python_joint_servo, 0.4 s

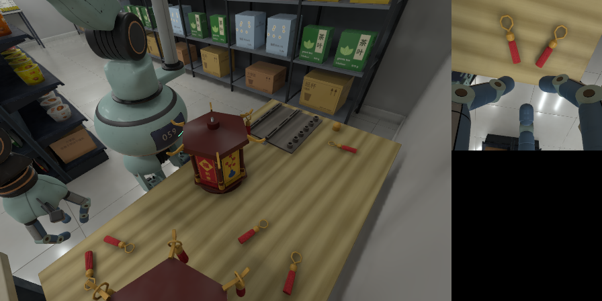R joints 65 34 121 11 23 41, 171 -379 142, 0 0 -100, -43 -90 0, 34, tips 0 -25 146, 22 12 147, -22 12 146. Torso joints 318. Base. Camera 619 -328 562, -47 55 -69, 81 59 -8
arm.servo_j([1.128, 0.596, 2.119, 0.184, 0.400, 0.719])
arm.gripper.move(0.034)
arm.move_thumb(0.000, -0.025, 0.146)
arm.move_index(0.022, 0.012, 0.147)
arm.move_middle(-0.022, 0.012, 0.146)
torso.move(0.318)
base.move(0.000, 0.000, 0.000)

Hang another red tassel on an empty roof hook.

arm.servo_j([1.127, 0.594, 2.122, 0.183, 0.398, 0.720])
base.move(0.003, -0.028, 0.000)
